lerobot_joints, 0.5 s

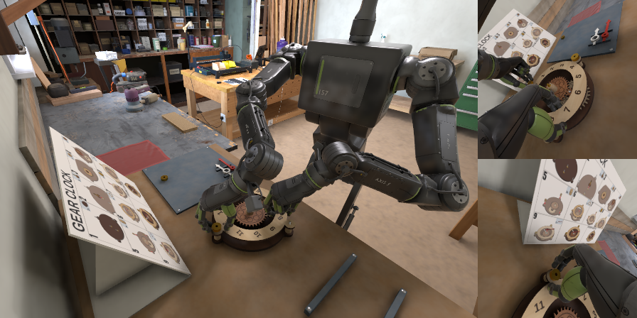R joints 77 -5 -88 43 43 -90 103, 632 -39 908, 0 0 -100, 62 -79 0, 30, tips 14 23 124, 24 68 126, 7 68 126, -10 41 57, -22 41 52. L joints 36 27 -45 107 46 -73 0, 466 48 895, 2 -2 -100, -63 78 -2, 26, tips 15 -27 124, 23 -67 125, 6 -68 125, -10 -43 56, -22 -42 51. Torso joints 461. Base. Camera 886 252 1362, -63 -55 -54, -67 75 2
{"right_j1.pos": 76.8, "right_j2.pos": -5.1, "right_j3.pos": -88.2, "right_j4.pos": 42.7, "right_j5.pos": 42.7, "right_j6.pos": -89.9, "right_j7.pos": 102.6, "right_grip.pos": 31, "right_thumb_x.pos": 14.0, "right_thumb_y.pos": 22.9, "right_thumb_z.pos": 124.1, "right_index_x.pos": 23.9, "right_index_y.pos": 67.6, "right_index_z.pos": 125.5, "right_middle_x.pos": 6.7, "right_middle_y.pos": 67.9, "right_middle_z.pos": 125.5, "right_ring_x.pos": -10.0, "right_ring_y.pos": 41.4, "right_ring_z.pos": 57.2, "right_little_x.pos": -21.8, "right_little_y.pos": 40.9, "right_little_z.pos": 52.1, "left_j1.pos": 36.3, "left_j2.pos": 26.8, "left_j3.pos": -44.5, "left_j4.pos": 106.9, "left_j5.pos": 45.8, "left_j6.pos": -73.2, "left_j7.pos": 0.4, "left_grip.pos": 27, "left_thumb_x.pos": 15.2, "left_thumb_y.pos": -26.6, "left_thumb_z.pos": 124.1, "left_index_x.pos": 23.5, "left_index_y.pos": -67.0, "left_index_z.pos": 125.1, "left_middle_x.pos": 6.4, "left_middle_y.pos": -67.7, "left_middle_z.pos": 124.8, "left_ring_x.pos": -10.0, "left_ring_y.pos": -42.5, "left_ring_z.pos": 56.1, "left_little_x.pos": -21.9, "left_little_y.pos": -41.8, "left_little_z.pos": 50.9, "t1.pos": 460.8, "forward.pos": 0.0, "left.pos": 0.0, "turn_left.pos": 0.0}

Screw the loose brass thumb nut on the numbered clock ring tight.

{"right_j1.pos": 78.0, "right_j2.pos": 14.0, "right_j3.pos": -92.0, "right_j4.pos": 68.8, "right_j5.pos": 45.9, "right_j6.pos": -65.1, "right_j7.pos": 70.4, "right_grip.pos": 33, "right_thumb_x.pos": 15.0, "right_thumb_y.pos": 23.7, "right_thumb_z.pos": 124.1, "right_index_x.pos": 23.9, "right_index_y.pos": 70.2, "right_index_z.pos": 125.3, "right_middle_x.pos": 6.6, "right_middle_y.pos": 70.6, "right_middle_z.pos": 125.1, "right_ring_x.pos": -9.9, "right_ring_y.pos": 40.4, "right_ring_z.pos": 65.0, "right_little_x.pos": -21.3, "right_little_y.pos": 38.9, "right_little_z.pos": 58.8, "left_j1.pos": 36.4, "left_j2.pos": 26.8, "left_j3.pos": -44.5, "left_j4.pos": 106.9, "left_j5.pos": 45.8, "left_j6.pos": -73.3, "left_j7.pos": 0.4, "left_grip.pos": 11, "left_thumb_x.pos": 17.1, "left_thumb_y.pos": -43.4, "left_thumb_z.pos": 119.9, "left_index_x.pos": 22.6, "left_index_y.pos": -58.9, "left_index_z.pos": 122.9, "left_middle_x.pos": 5.9, "left_middle_y.pos": -59.9, "left_middle_z.pos": 122.2, "left_ring_x.pos": -10.1, "left_ring_y.pos": -42.8, "left_ring_z.pos": 56.1, "left_little_x.pos": -21.5, "left_little_y.pos": -41.8, "left_little_z.pos": 50.8, "t1.pos": 460.4, "forward.pos": 0.0, "left.pos": 0.0, "turn_left.pos": 0.0}
